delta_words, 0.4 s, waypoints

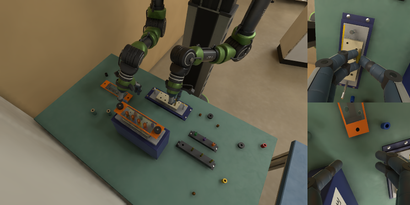R -126 668 453, 6 100 6, 70 -8 71, 60, tips 0 -39 145, 12 38 147, -12 38 147. L 90 657 423, 9 99 5, -49 9 -87, 0, tips 0 8 145, 12 -9 147, -12 -4 145. Base. Camera 763, -1 85 53, 100 2 0

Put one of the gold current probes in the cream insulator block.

R left 101 down 18 near 42 tipaway 1 cw 4 open 1t500501500i500501500m500501500 L left 2 down 11 away 13 tipaway 1 cw 1t500495498i500508497m500501500 B500500500
